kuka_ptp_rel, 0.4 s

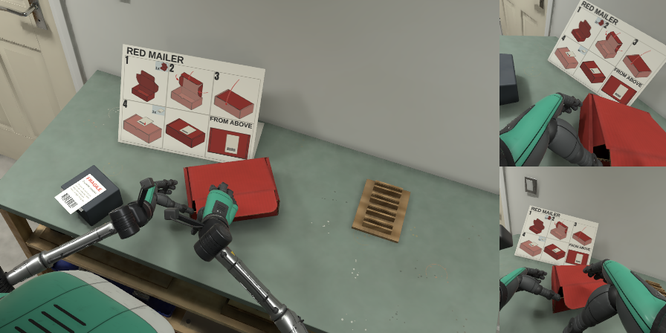R joints 63 26 -59 112 23 -72 77, 554 50 173, 25 43 -87, 96 -3 27, 96, tips 15 -12 123, 21 106 124, 4 106 125, -13 107 122, -28 102 104. L joints 37 43 -40 110 13 -61 126, 615 153 87, 57 -61 -55, -63 -76 19, 96, tips 15 12 123, 22 -106 124, 4 -106 126, -12 -107 122, -28 -104 103. Torso joints 236. Base. Camera -111 -311 1280, 59 22 -78, 38 -93 3

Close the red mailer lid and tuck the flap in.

L: PTP_REL {A1 4.63, A2 0.48, A3 -0.97, A4 -3.78, A5 8.84, A6 -1.07, A7 -8.52}
